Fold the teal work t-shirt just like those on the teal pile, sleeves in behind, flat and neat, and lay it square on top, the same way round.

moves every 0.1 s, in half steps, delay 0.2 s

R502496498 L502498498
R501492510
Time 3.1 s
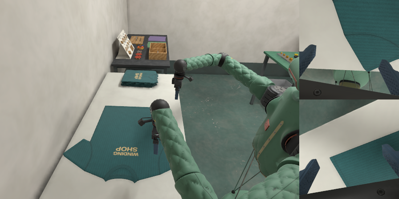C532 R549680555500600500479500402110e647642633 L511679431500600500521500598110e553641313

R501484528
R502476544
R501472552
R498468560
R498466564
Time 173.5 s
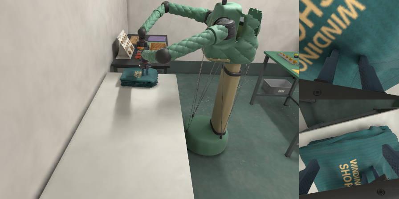C532 R479674747500600500600500495110e544573846 L487715705500600500590500544035e526620591

R506458501e498488496 L503426492500502498540
R506462501e498492496 L503424490500508500537
R504464500 L499424486500514500500e497460488
R504466498 L498424480500516500500e500458484
R502464498 L494422475500518500500e501460484
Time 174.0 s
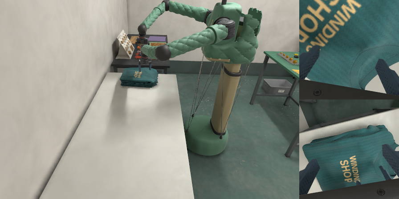C532 R480666748500600500600500495110e546568847 L487699704500600500591500542109e526612587

R504466498 L495422469500518500500e506466478
R504464498 L493422465500518500500e508464475
R504466498 L492422459500518500500e511464473
R504468500 L490424455500518500500e513466471
R504472500 L489426451500518500500e515468471
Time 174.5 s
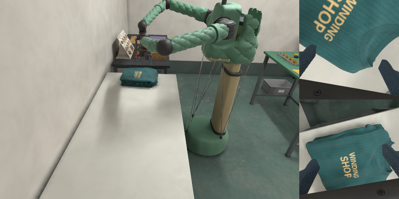C532 R480657748500600500600500495110e548564848 L485679697500600500596500527110e528600580

R504474500 L487428447500520500500e517468469
R502474500 L487434445500518500500
R502478500 L485436442500516500500
R502480500 L485440442498516498500
R504484498 L485444442498516500500
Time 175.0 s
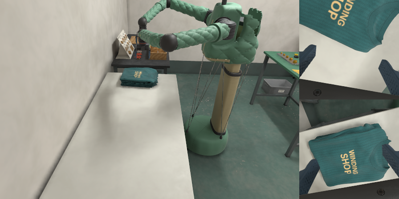C532 R480650748500600500600500495110e549561849 L482661684499600500600501510110e534589569

R502488500 L487450445500514500500
R502490500 L489458449500512500500e516484479
L493472467
L499490490
hold
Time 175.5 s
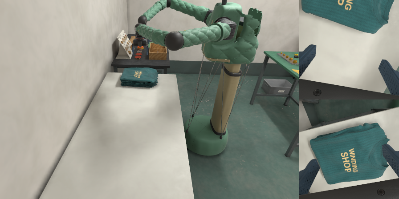C532 R480647748500600500600500495110e550559850 L477647669500600500600500496110e541583559

hold
hold
hold
R504496500 L504496500
R506494501 L504496500
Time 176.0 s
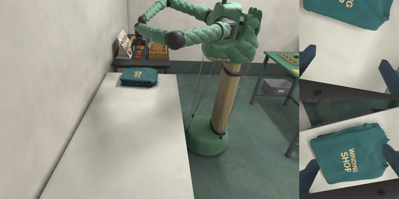C532 R480647748500600500600500495110e549559850 L477646668500600500600500495110e541583558

L504496500
hold
hold
R503522494500500500460
R503546486500500500460
